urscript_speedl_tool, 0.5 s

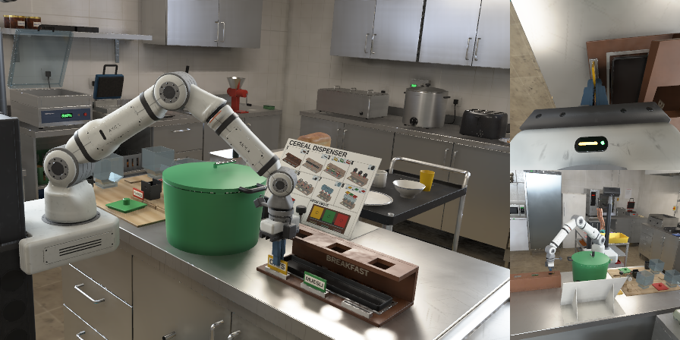R 95 586 1317, 1 100 -1, 69 0 72, 3. Base. Camera 641, 1 25 97, 100 -5 0

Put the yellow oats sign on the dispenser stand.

speedl(in_tool([0.000, 0.000, 0.003, 0.00, 0.01, 0.00]), a=5)
rq_move(214)
set_base([0.000, 0.000, 0.000])
